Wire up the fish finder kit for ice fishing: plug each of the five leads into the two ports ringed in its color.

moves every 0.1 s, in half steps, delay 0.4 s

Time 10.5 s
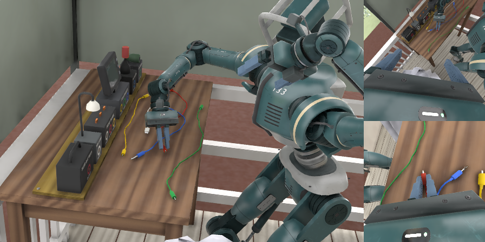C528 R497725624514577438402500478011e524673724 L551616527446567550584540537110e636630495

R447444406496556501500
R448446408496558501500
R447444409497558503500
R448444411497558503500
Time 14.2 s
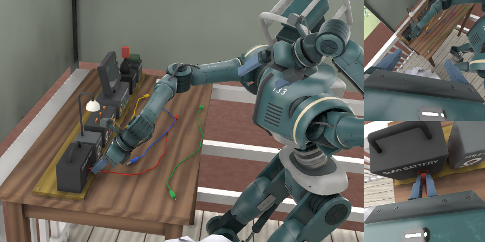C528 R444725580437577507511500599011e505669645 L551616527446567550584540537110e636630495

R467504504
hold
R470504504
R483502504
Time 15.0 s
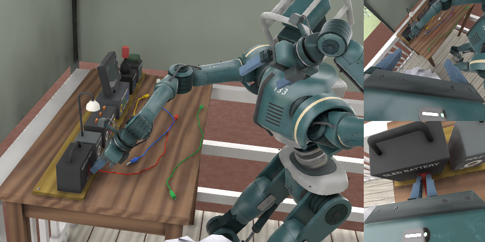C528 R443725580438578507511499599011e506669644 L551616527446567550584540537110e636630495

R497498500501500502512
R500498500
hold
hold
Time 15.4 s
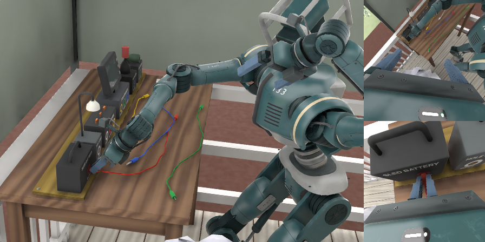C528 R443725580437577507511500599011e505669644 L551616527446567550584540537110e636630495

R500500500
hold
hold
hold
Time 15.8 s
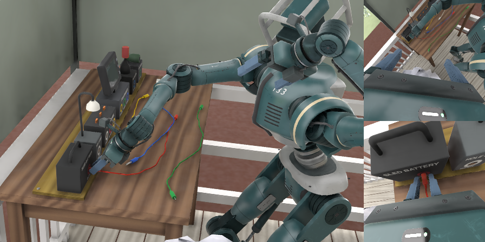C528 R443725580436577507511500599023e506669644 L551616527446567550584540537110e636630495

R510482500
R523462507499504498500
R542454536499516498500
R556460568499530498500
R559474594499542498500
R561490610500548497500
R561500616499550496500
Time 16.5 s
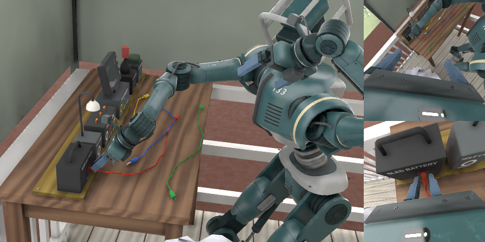C528 R447720581437577509514500599023e504665649 L551616527446567551584540537110e636630495

R559500617497552497500e496486571
R559502620499552498500e501458564
R560502618500552497500e506438562
R562502617499552496500e514428561
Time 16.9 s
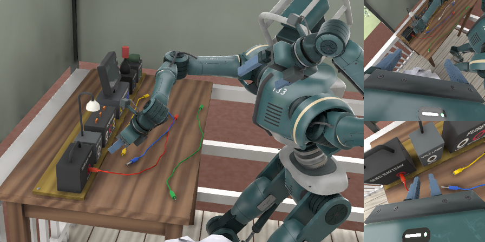C528 R460715602443578527543501590023e502662663 L551616527446567551584540537110e636630495

R562502617497552497500e517442566
R561504616497552497500e519470577
R561504616499552496500e523478579
R562504614499552496500e530482584
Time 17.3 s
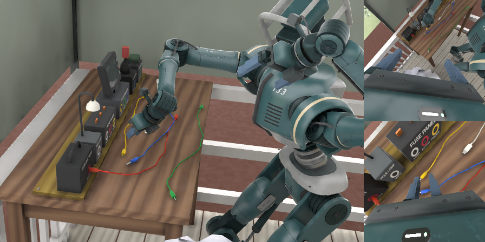C528 R473714627458579544573501568023e503651677 L551616527446567551584540537110e636630495

R563502612497550497500e535498590
R563504612497550497500e542510600
R560506608499550498500e551516600
R548510587499540498500
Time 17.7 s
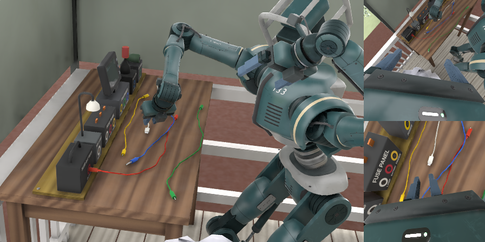C528 R486715652478580555593501536023e508645695 L551616527446567551584540537110e636630495

R536512563499528498500e538530559
R528512550499524498500e534556555
R524516548499520498500e538578557
R516528539500514500500e531568542
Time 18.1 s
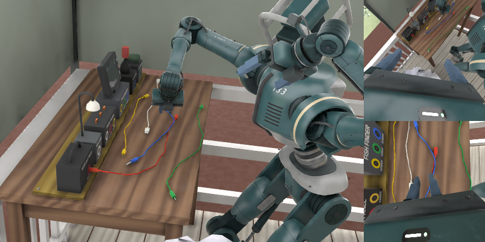C528 R499716676500582558600500500023e518648715 L551616527446567551584540537110e636630495

R509532524500510500500e518544522
R503520510e508520506
hold
hold
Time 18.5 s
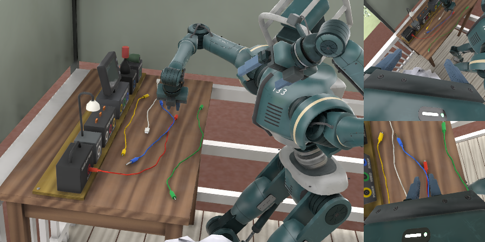C528 R505719687510582556599499484023e526662726 L551616527446567550584540537110e636630495

hold
hold
R506504513498490501508
R510510531496480501500
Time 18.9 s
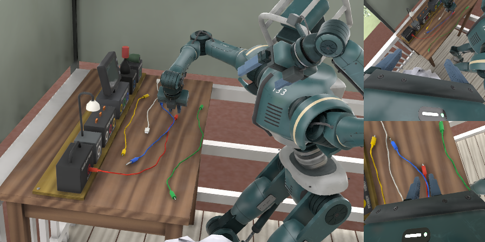C528 R506722689511582556598500481023e527664727 L551616527446567550584540537110e636630495

R512518552493470501500
R512524565492462499500
R511532561493464501500
R508540548494472502500
R503538526496484501500
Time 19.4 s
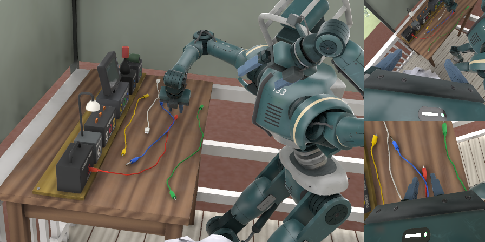C528 R507724694505584555600500491031e535665734 L551616527446567550584540537110e636630495

R502530509499494498500
R500516500
hold
R494502492
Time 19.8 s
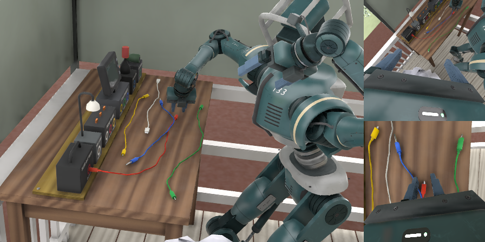C528 R509731706492586550599500514031e551666742 L551616527446567551584540537110e636630495

R490502485
R487502477
R486502473
R490502472
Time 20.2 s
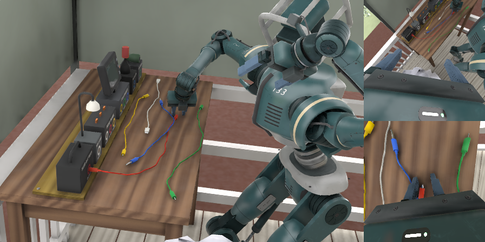C528 R509734706492586550599500516032e549666741 L551616527446567550584540537110e636630495

R496502473
R500502472
R503502475
R502504483
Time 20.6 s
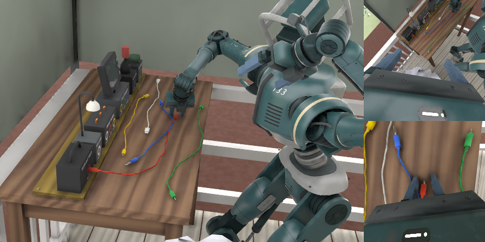C528 R507734702493586551599499516031e544667739 L551616527446567550584540537110e636630495

R501506492
hold
hold
R501504494497500500469
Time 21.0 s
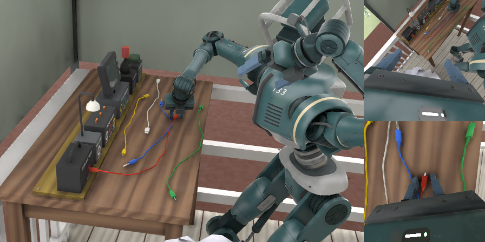C528 R507734698492586550599500516031e540667737 L551616527446567550584540537110e636630495

R499500496
hold
hold
hold
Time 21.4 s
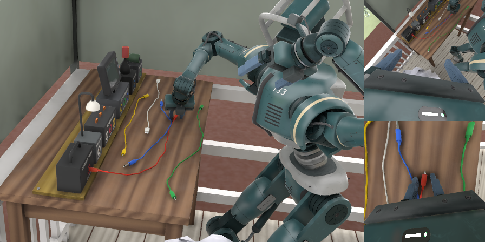C528 R507734698493586551599499516028e540667737 L551616527446567550584540537110e636630495

hold
R500500500
hold
hold
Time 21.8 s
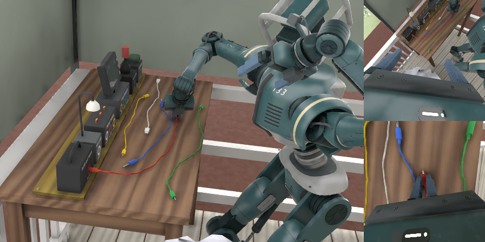C528 R507734697492586550599500516011e540667737 L551616527446567550584540537110e636630495

R507480499
R513458494500498500500
R506436479500488500500
R492424462500474500500
R467438444501460502500e461480475
R444460432501450502500e446476462
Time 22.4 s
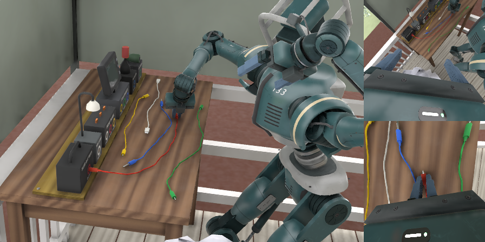C528 R508730697492587549599500517011e542666737 L551616527446567550584540537110e636630495

R434478425502446499500e442480457
R432488423500444500500e449490456
R434494422500444500500
R435498424500446500500
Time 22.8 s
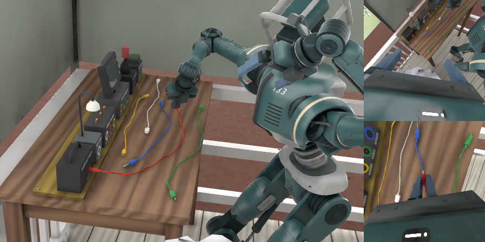C528 R502717685478586545590500544011e534662733 L551616527446567550584540537110e636630495

R434502422498446501500
R434502422498444501500
R437504422498444501500
R434508425498446501500e475496466
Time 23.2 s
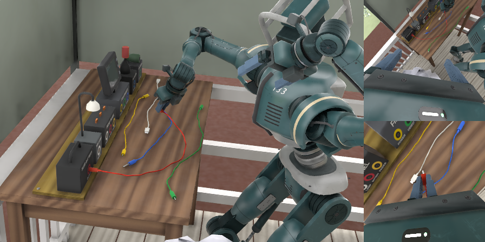C528 R487715669462586533565499576011e523660723 L551616527446567550584540537110e636630494

R427524438500454500500e476500468
R425540455500466503500
R440544480498482501500
R459536497
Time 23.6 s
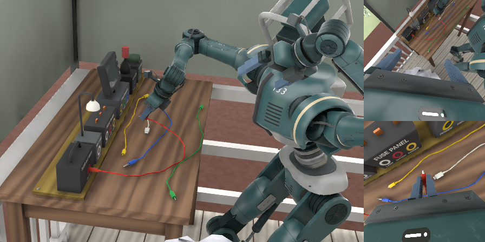C528 R473716651452587514528499596011e517660716 L551616527446567550584540537110e636630495

R480520504
hold
R500500503500500500500
R501500502
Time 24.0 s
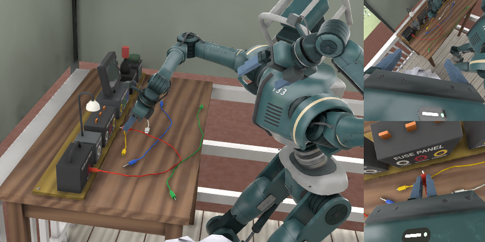C528 R460724645450587506512500599011e513663711 L551616527446567550584540537110e636630495

R498500501
R491500502
R481500502
R475500505
R473500504
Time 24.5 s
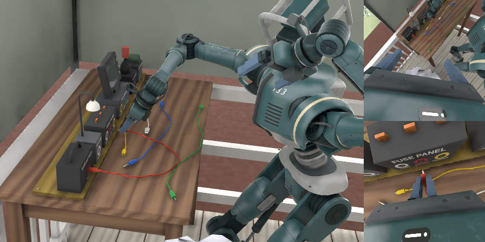C528 R459725646450586506512500599011e514663711 L551616527446567550584540537110e636630495

R477500503
R481500502
R487500500
hold
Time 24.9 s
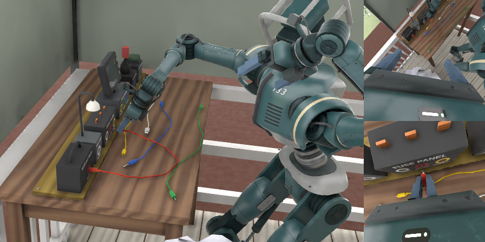C528 R454725647450587506512500599011e513663710 L551616527446567550584540537110e636630495

hold
hold
R488502502
R480504504
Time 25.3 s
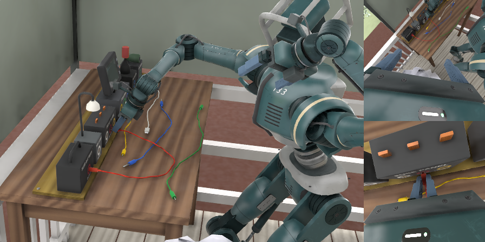C528 R451725647451587506512500599011e512663709 L551616527446567550584540537110e636630495

R475506505
R468506505
R467508507499500506500
R468506505
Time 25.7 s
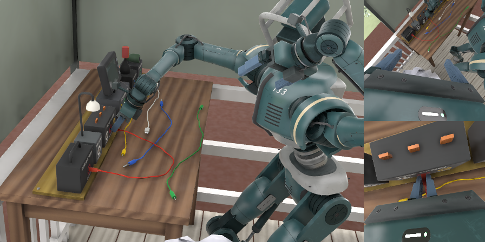C528 R451725647451587506512500599011e512664709 L551616527446567550584540537110e636630495

R483504504
R494502502
R498502501
hold
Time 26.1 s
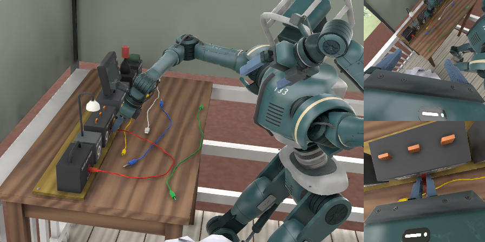C528 R451725647453588506511499599011e512664708 L552616527446567550584540537110e636630495

hold
hold
R497502500500500500513
R500500500
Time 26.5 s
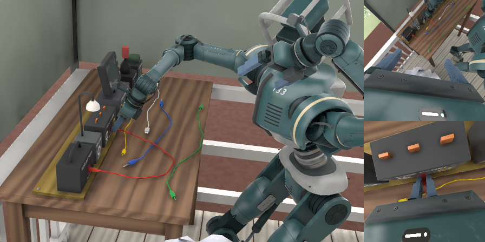C528 R451725647450587506511500599011e512664709 L551616527446567550584540537110e636630495

hold
hold
R500500500
hold
hold
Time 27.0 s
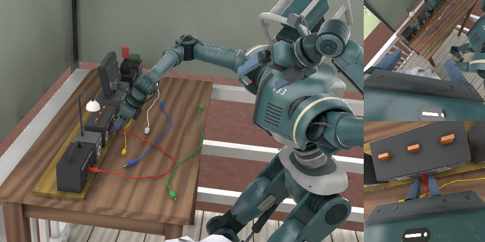C528 R451725647450587506511500599024e512664709 L551616527446567550584540537110e636630495

hold
hold
hold
R502502499
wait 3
R516488497e503490503
R534472498501498502500e509484514
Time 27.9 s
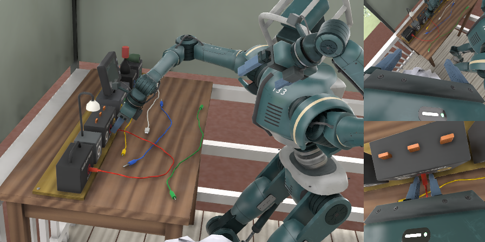C528 R451725647450587506511500599024e512664709 L551616527446567550584540537110e636630495

R557458503500490503500e523482535
R569452511500478503500e539482554
R557466523499464506500e553490565
R537486532499452508500
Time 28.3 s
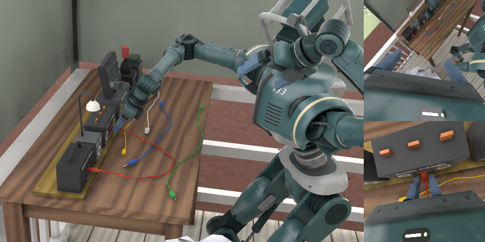C528 R455723646450586506511500599024e513662711 L551616527446567551584540537110e636630495

R526496538498446507500
R522498539498444507500
R519500539496444508500
R519500539495446507500
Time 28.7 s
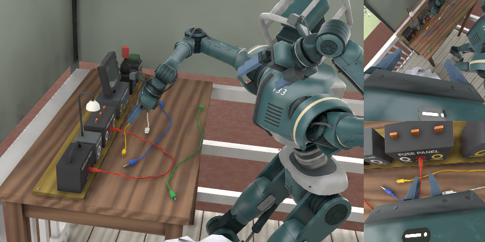C528 R466715651446584492485500599024e525660725 L551616527446567551584540537110e636630495

R520500540495446507500
R522500539495444507500
R523500541495444507500
R523500541494444508500
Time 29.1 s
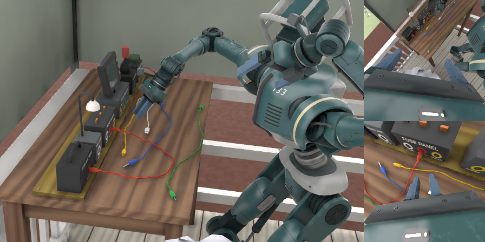C528 R471715660450580467446501584024e543664738 L551616527446567551584540537110e636630495

R523504541494444508500
R523506541494446505500
R523510538493446504500
R521516535493450504500
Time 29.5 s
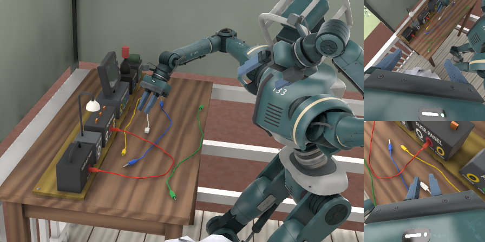C528 R476715669465576445417501555024e555665743 L551616527446567551584540537110e636630495

R513528523495466504500
R506536511498482501500
R504526505
hold
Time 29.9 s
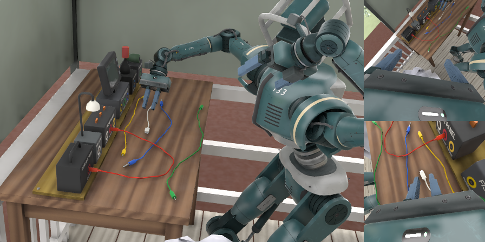C528 R481717678487572431402500519024e557665744 L551616527446567550584540537110e636630495

hold
hold
R497504484500498500504
R495512468500494500500
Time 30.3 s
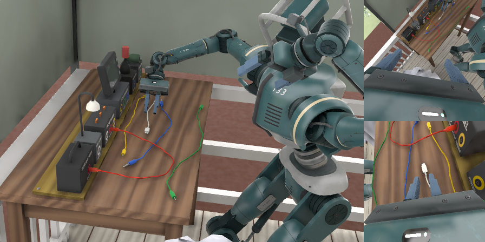C528 R482722679492571430401500511024e555666743 L551616527446567550584540537110e636630495

R495524453500490500500
R494534448500490500500
R494538458500492500500e459500484
R497540477500496500500e471498487
R498532491
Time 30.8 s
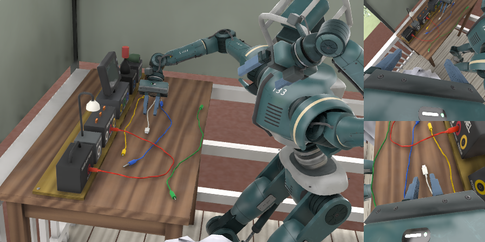C528 R481724674494571430400500508028e550666741 L551616527446567550584540537110e636630495

R500524497
R501512502
hold
hold
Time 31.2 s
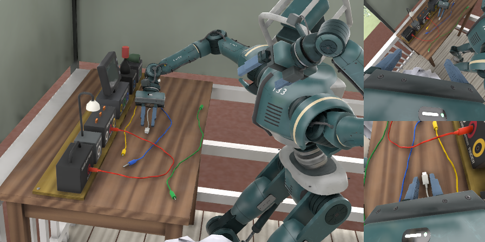C528 R480732667498571429400500503028e543666738 L551616527446567550584540537110e636630495

hold
R501502502500500500472
R501500502
hold
hold
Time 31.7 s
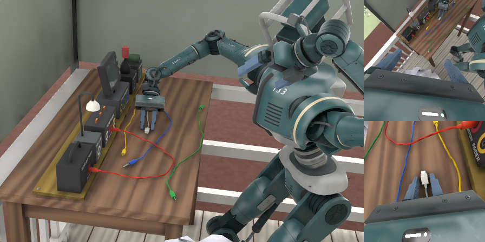C528 R480734667498570429400500503028e543666738 L551616527446567550584540537110e636630495

hold
hold
hold
R500478500
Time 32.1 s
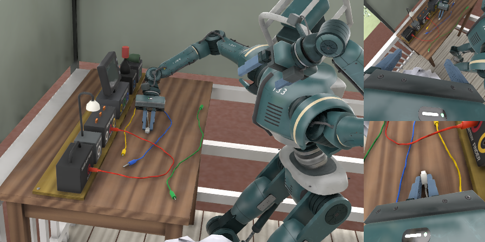C528 R480734667498570429400500503015e543666738 L551616527446567550584540537110e636630495

R499454496500504500500
R494434474500518500500
R486428452500534500500
R482442440500544500500
R482462437500550500500
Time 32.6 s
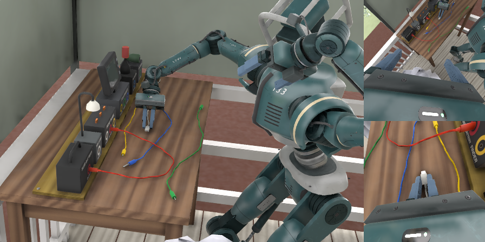C528 R480729667497571429400500505015e545666739 L551616527446567550584540537110e636630495

R484478439499548498500
R483486444497544500500
R483492447500542500500
R484494449500542500500
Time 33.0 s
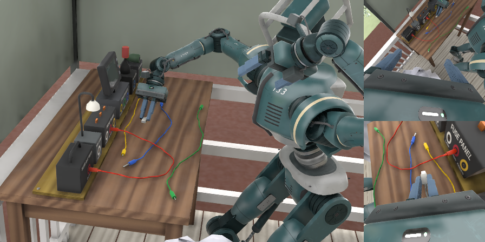C528 R477717655475571434406499535015e546664740 L551616527446567550584540537110e636630495

R484498449500544500500
R483500444499546498500e432492452
R479498437498552501500e416492429
R478498432498558501500
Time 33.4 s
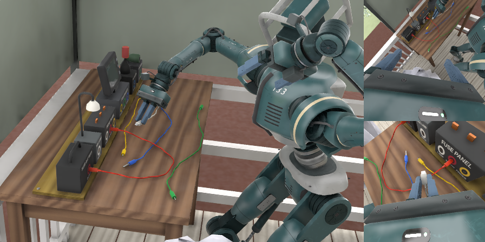C528 R473715642456571445422499563015e537663735 L551616527446567550584540537110e636630495

R477498431498560501500
R477500431498558501500
R479502430498558501500e429504359
R476508432498556501500e446506358
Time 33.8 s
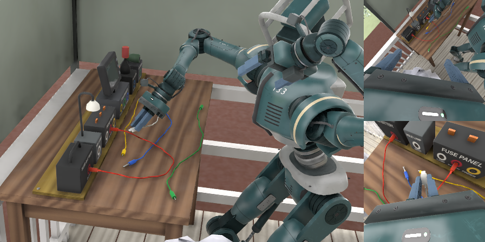C528 R469715628438571466451499587015e520662719 L551616527446567550584540537110e636630495

R465524441500550500500
R456538456500540500500
R457538479498522501500
R466532497
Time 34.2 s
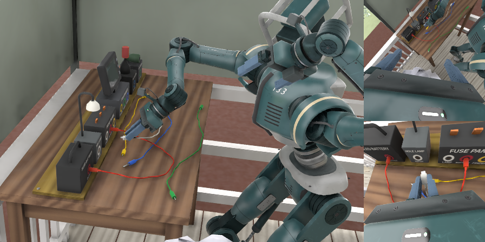C528 R464715613429570495493500600015e504663690 L551616527446567550584540537110e636630495

R481518502
R494506502
hold
hold
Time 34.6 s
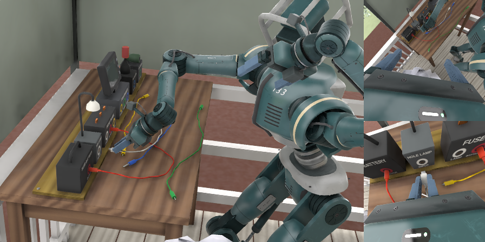C528 R455723607429570509512500599015e502669676 L551616527446567550584540537110e636630495

R488500502
R478500502
R474502503
R474502503
R474500503
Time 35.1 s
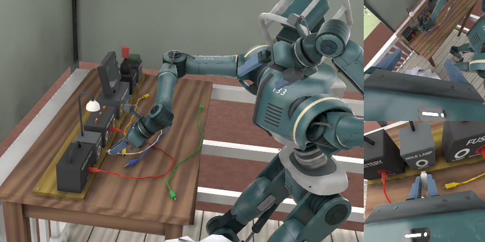C528 R454724608429570508511500599015e502669676 L551616527446567550584540537110e636630495

R478500502
R486500501
hold
hold
